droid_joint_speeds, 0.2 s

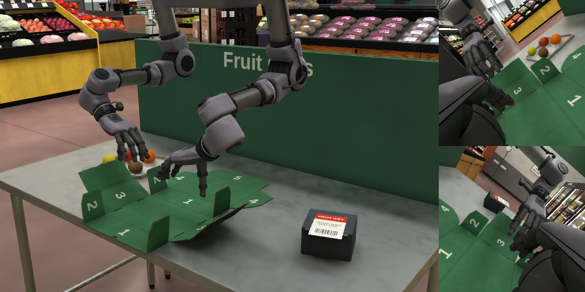R joints -21 -3 113 49 -93 -90, 236 -101 958, -1 25 -97, -2 97 25, 96, tips 15 -12 123, 26 105 125, 5 105 126, -15 99 123, -38 95 107. L joints -25 0 110 51 -83 -90, 223 115 927, 2 -24 -97, -9 97 -24, 96, tips 15 12 123, 26 -104 125, 5 -106 125, -16 -106 122, -40 -102 103. Torso joints 697. Base. Camera 1047 1014 1423, -69 -65 -31, -68 73 -2

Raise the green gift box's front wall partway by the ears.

[0.04, -0.01, -0.03, -0.01, -0.02, 0.02, 0.00, 0.000, 0.009, 0.002, -0.001, -0.011, 0.002, 0.000, -0.007, 0.000, -0.001, 0.001, -0.004, -0.004, 0.012, -0.007, 0.02, 0.01, -0.01, 0.01, 0.00, 0.01, 0.00, -0.001, -0.018, 0.000, 0.001, 0.012, 0.001, 0.000, 0.008, 0.000, 0.001, 0.005, 0.000, 0.000, 0.000, 0.000, 0.000, 0.000, 0.000, 0.00]
